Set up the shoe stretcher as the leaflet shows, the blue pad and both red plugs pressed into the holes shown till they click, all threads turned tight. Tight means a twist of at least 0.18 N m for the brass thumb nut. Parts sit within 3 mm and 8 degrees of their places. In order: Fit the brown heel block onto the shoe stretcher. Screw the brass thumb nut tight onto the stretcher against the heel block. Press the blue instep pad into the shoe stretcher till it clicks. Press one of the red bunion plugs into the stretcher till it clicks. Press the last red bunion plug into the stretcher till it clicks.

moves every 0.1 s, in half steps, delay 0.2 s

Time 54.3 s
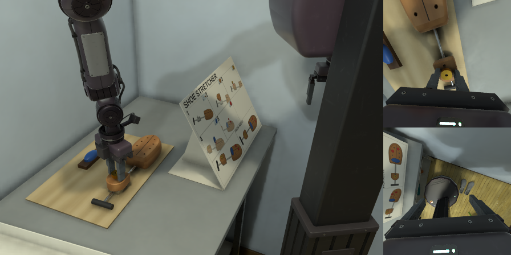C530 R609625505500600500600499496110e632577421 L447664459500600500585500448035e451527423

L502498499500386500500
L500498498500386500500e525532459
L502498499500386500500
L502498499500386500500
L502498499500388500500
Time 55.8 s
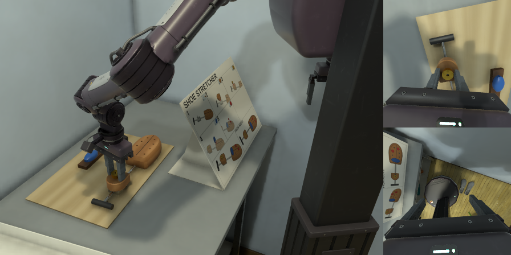C530 R609625505500600500600500496110e632577421 L447663459500600501410500543035e483560401

L502500499498394500477
L502498499500424500500
L502498499500456500500
L500498500500482500500
hold
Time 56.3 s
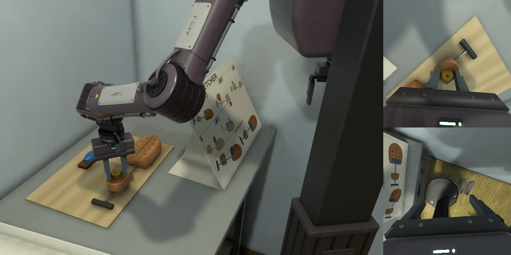C530 R609625505500600500600500496110e633577421 L447663459500600500410500456033e494569404

hold
hold
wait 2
L502498499500530500500
L502498499500562500500
L502498500502582500500e464472487
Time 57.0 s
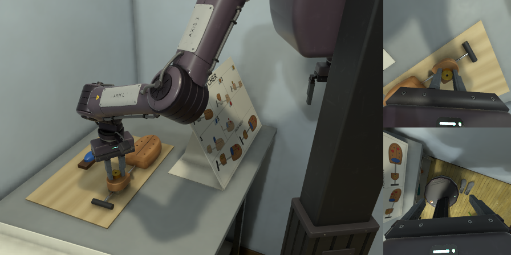C530 R609625505500600500600500496110e633577421 L447663459500600500408500460026e493568404

L502498500502594500500
L502498500500600502500
L504498499500600502500
L504498499500600500500
L502498499500600500500
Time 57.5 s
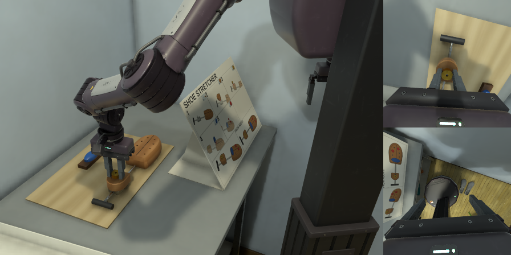C530 R609625505500600500600500496110e632577421 L447663459500600500407500537026e483561402

L502498499500600500500
L502498499500602500500
L502498499500602500500
L502498499500600502500e464462520
L502500499500600502500
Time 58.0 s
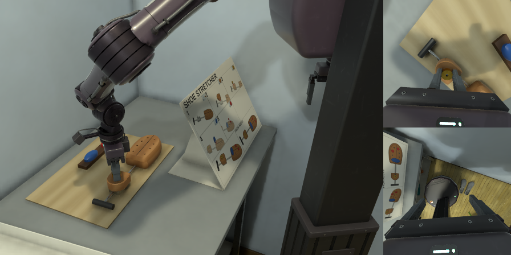C530 R609625505500600500600500496110e632577421 L447663459500600500487500599026e467546405

L502500499500600500500
L502502499500600500500
L503504497500600500500
L503504497500600500500
L501506496500600500500e480480530
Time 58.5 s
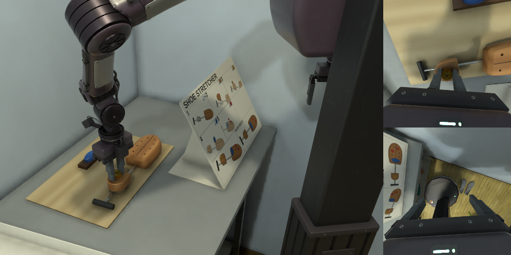C530 R609625505500600500600500496110e633577421 L447663459500600500567500574026e459537411

L501506496500600500500
L501506496500600500500
L501506496500600500500
L499506496500596502500
L499506496500576502500
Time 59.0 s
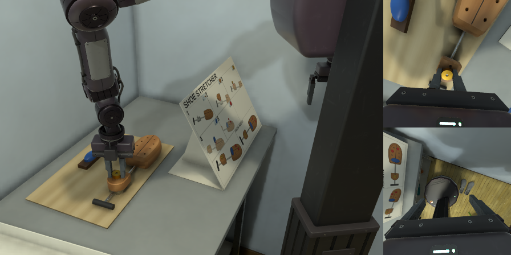C530 R609625505500600500600500496110e633577421 L447664460500600500599500488026e453530421

L499504496500552500500
L499504498500526500500
hold
L500502498500502502500
hold
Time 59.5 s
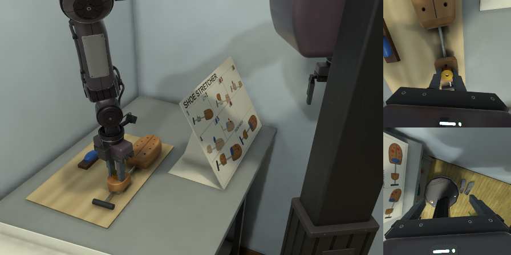C530 R609625505500600500600500496110e633577421 L447664459500600500581500441027e451527425

L500502498500502500500
L500502498500514500500
L500502498500526502500
L500502498500526502500
L502502500500522500500
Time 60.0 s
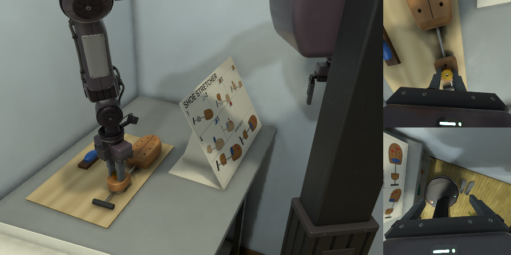C530 R609625505500600500600500496110e633577421 L447664459500600500574500433027e451527426

hold
L502502500500504500500
hold
hold
L502502500500514500500
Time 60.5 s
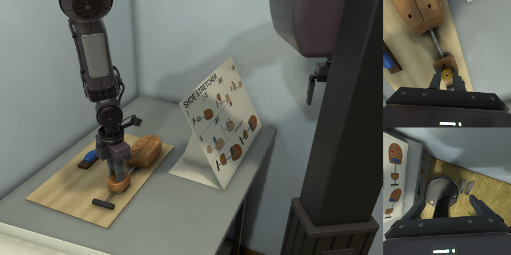C530 R609625505500600500600500496110e633577421 L447664459500600500566500425026e450527426

L502502500500528500500
L502502500502528500500
L502502500500522500500
hold
hold
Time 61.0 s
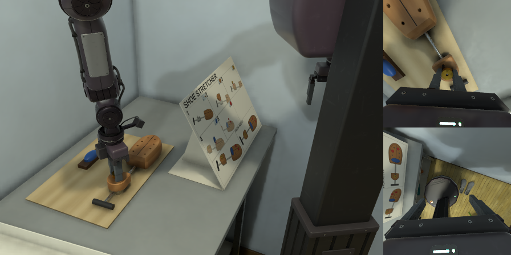C530 R609625505500600500600500496110e632577421 L447664459500600500552500414026e450526427

L502502499500502500500
hold
L502502499500502500513
L502500499
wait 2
L501500504502500500500
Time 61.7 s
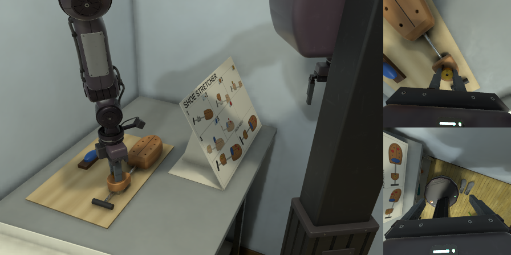C530 R609625505500600500600500496110e633577421 L447664458500600500550500413039e450526427

hold
hold
hold
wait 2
L502494500
L502488500
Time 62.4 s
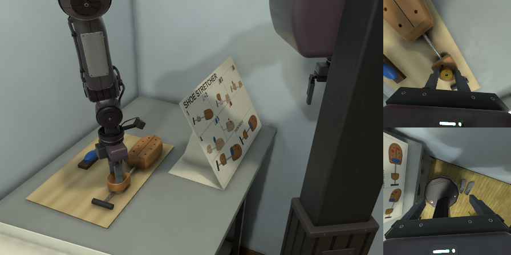C530 R609625505500600500600500496110e632577421 L447664459500600500549500413039e450526427

L502478500
L500470502500498500509
L496474507500494500500
L487482519500490500500
L467492541500478500500
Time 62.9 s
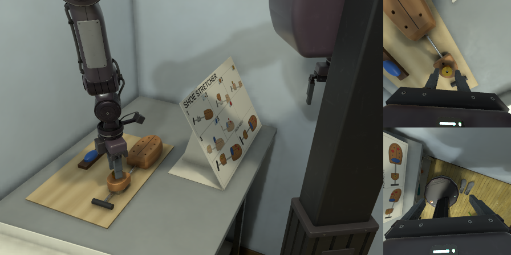C530 R609625505500600500600500496110e632577421 L446659460500600500551500414039e448519431

L446496565500464500500
L437498577500456500500e521582481
L436500581500454500500e527594499
L438506579500456502500
L441512578500456502500
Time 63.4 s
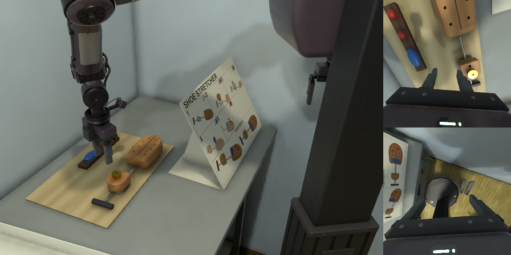C530 R609625505501600500600499496110e633577421 L432658477500600500577500436048e452535429

L449520570500462500500
L461524556500472500500
L478516531500484502500
L491506510501492502500
hold
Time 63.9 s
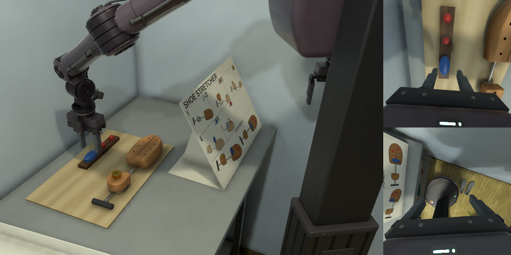C530 R609625505501600500600499496110e632577421 L420664494501600500592499461048e459552447

hold
L500498498
hold
L502498500
hold
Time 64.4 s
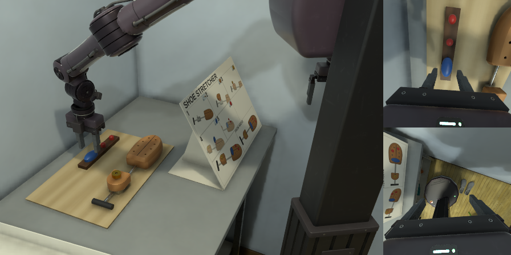C530 R609625505501600500600499496110e633577421 L419664494500600501593500463048e459552448

hold
hold
hold
hold
hold
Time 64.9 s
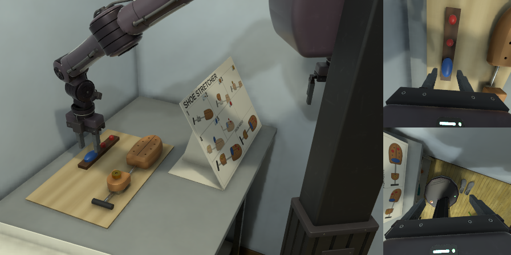C530 R609625505500600500600500496110e633577421 L419664494500600501593500463048e459552448

hold
L502502499
L502506499500502500500
L502514500
L504522501
L504526499
L503524497500500502469e511508536
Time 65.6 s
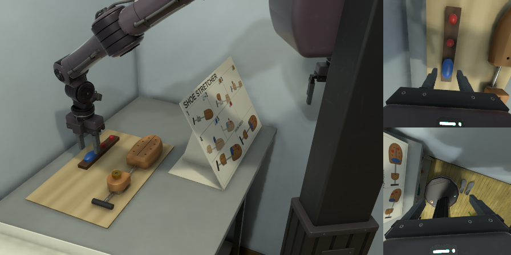C530 R609625505500600500600500496110e633577421 L419667494500600501592500462048e461554451

L501514496e505504530
L502504499e501502519
L503500497500500500500e503502511
Le502502507
hold
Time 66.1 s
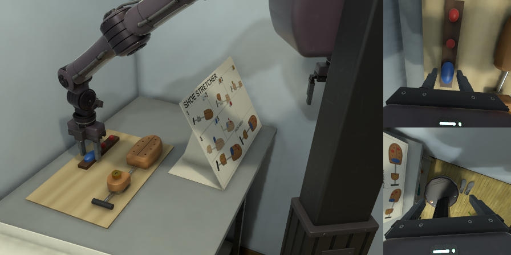C530 R609625505501600500600499496110e633577421 L419672495500600500592500462036e463555457

hold
hold
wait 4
L502494499
hold
hold
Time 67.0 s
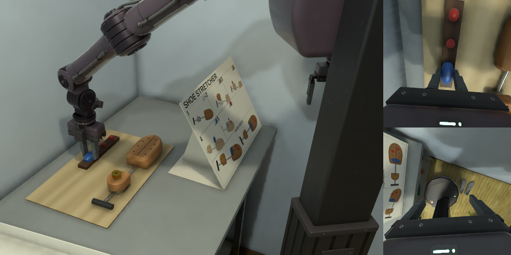C530 R609625505500600500600500496110e633577421 L419672494500600500592500462031e463555457

hold
L503488497
L503472497
L505448497500498500500
L511432497500492500500
L533442494500468500500
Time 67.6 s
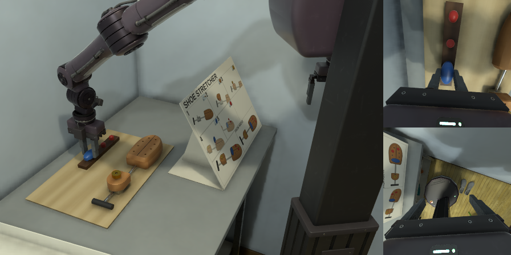C530 R609625505500600500600499496110e633577421 L419668494500600500593500462031e459551450

L555464494500444498500
L574484494500424498500
L582494494500412500500
L586498493500408500500
L587500491500406500500e516520461
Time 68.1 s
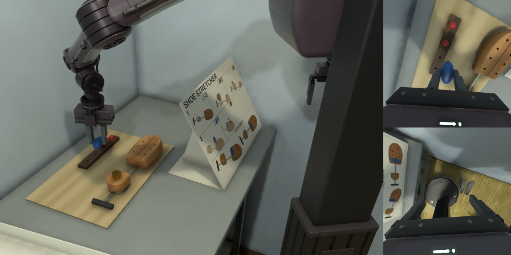C530 R609625505500600500600500496110e632577421 L429657493500600500600500500031e455545438

L585502489500406500500e524530461
L583504490500408500500
L572506494500422500500
L555506495500440500500
L532504496500464500500
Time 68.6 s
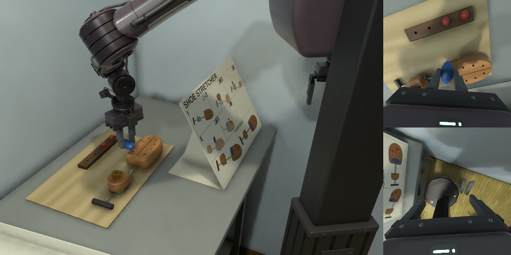C530 R609625505500600500600499496110e633577421 L454658491500600500558500582031e462552426

hold
hold
L502500499
L502500499500500500500
L502498499
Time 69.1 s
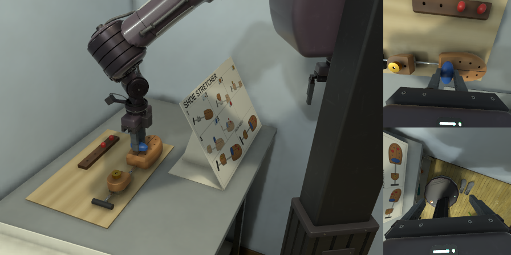C530 R609625505501600500600499496110e633577421 L460659491500600500538500592031e464554425

hold
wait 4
L500500498
hold
hold
hold
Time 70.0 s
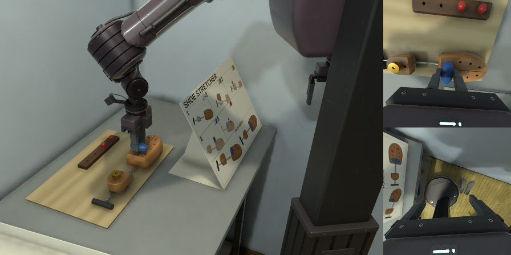C530 R609625505500600500600500496110e633577421 L460660491500600500538500592031e464555425

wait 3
L502502499500498500500
L502508499
L502510499502498500500
L502508500
L502508499
L502508499
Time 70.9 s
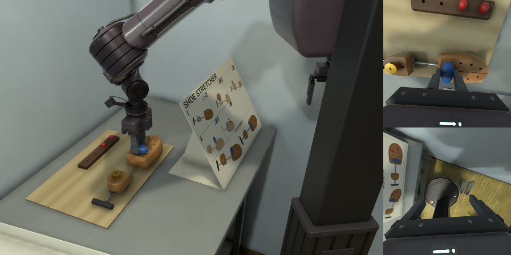C530 R609625505500600500600499496110e633577421 L460662491500600500537500593031e464556425

L502510499
L502510499
L502512499
L502512499
L502514499
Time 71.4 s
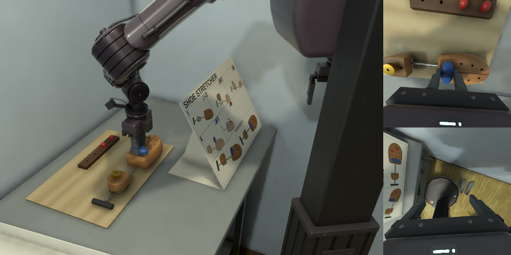C530 R609625505500600500600500496110e633577421 L460663491500600500537500593031e465556426

L502516499
L502516499
L502512499
L502514499
hold
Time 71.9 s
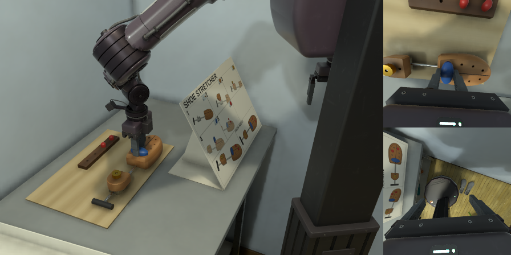C530 R609625505500600500600500496110e633577421 L460664491500600500537500593031e465557426

L502508499
L502500499
L502496499
L502492499
L502490499
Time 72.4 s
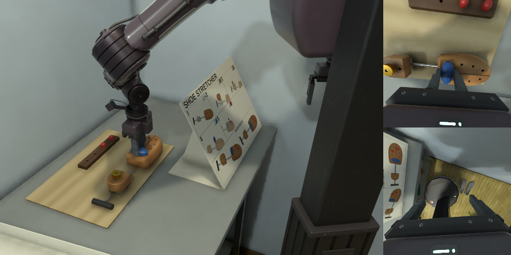C530 R609625505501600500600499496110e633577421 L460664491500600500537500593031e465557426

L502490499500500500500
hold
hold
hold
L502498499500500500512
L502500499
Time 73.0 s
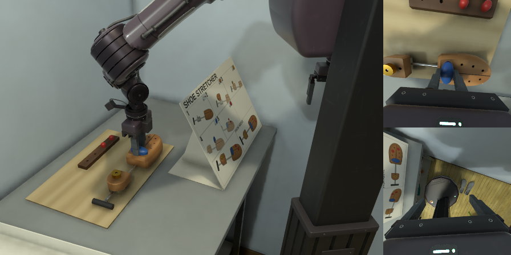C530 R609625505500600500600500496110e633577421 L460664491500600500537500593031e465556425

hold
hold
hold
hold
hold
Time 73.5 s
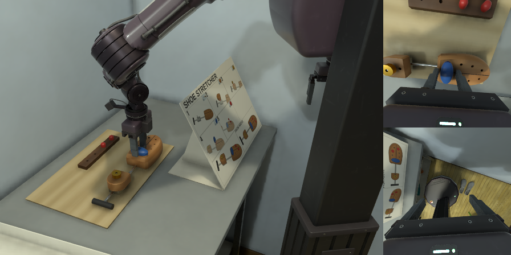C530 R609625505500600500600500496110e633577421 L460664491500600500537500593043e465556426

hold
L502494499
L502488499
L503478497
L500470498500500500490
L491474504500494500500
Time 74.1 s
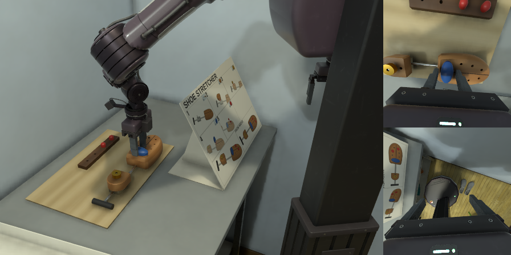C530 R609625505501600500600499496110e633577421 L460662491500600500537500593043e464555425

L479484511500482500500e504508509
L446492532500458500500e509524529
L415498549500436500500e510532556
L398506559500426500500
L398514559500424500500
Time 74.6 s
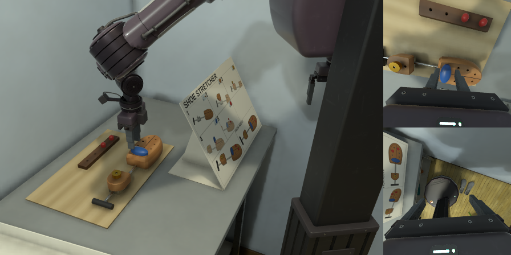C530 R609625505500600500600500496110e632577421 L451658496500600500515500599033e465558431

L410520551500432502500
L430522540500446502500
L462516521500468502500
L486508505500486502500
hold
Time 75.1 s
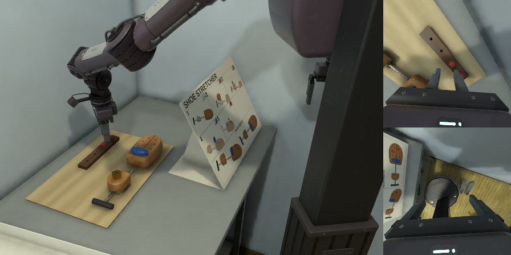C530 R609625505501600500600499496110e632577421 L428663509501600500458500591033e467561453

hold
hold
hold
hold
L502502500
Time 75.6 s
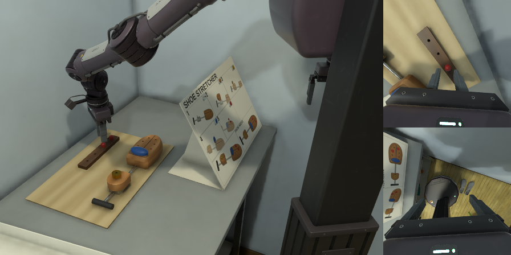C530 R609625505501600500600499496110e633577421 L426664510500600500452500588033e468561456

L500506498
L502516499
L502524499
L502526499
L502522499500500502467
